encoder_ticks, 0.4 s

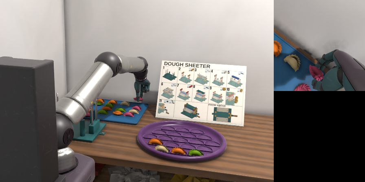R joints 13 64 7 36 4 44 -17, 823 -100 56, 0 0 -100, 100 5 0, 30, tips 15 25 124, 23 70 126, 6 70 125, -10 41 61, -21 40 55. Torso joints 571. Base. Camera -701 -413 547, 94 20 -28, 22 -98 3
2196,2771,2131,2459,2091,2551,1857,30,15,25,124,23,70,126,6,70,125,-10,41,61,-21,40,55,571,0,0,2048

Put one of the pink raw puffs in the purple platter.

2015,2575,1864,2790,2020,2443,2316,15,16,29,123,23,67,125,6,68,125,-10,41,60,-21,40,55,571,0,0,2048
